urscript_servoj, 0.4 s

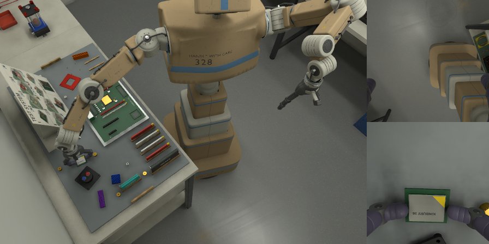R joints 70 66 -122 37 -48 32 -27, 263 -700 12, 0 0 -100, -23 97 0, 42, tips 0 -30 130, 0 29 131. L joints 143 28 -124 105 -73 42 -110, 369 254 360, 0 0 -100, 0 -100 0, 126, tips 0 75 146, 0 -74 147. Torso joints 558. Base. Camera 879 -328 1388, -46 10 -88, 22 97 0
servoj([1.2287, 1.1442, -2.1365, 0.6387, -0.8302, 0.5607, -0.4735]) # right
rq_move(170) # right
set_thumb([0.000, -0.030, 0.130]) # right
set_index([0.000, 0.029, 0.131]) # right
servoj([2.4970, 0.4873, -2.1718, 1.8359, -1.2693, 0.7279, -1.9285]) # left
rq_move(0) # left
set_thumb([0.000, 0.075, 0.146]) # left
set_index([0.000, -0.074, 0.147]) # left
set_torso([0.558])
set_base([0.000, 0.000, 0.0000])

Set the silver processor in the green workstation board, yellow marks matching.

servoj([1.2168, 1.1358, -2.1369, 0.6241, -0.8201, 0.5697, -0.4686]) # right
rq_move(172) # right
set_thumb([0.000, -0.027, 0.130]) # right
set_index([0.000, 0.026, 0.131]) # right
servoj([2.4963, 0.4848, -2.1714, 1.8340, -1.2695, 0.7288, -1.9280]) # left
set_base([0.000, 0.000, 0.0001])
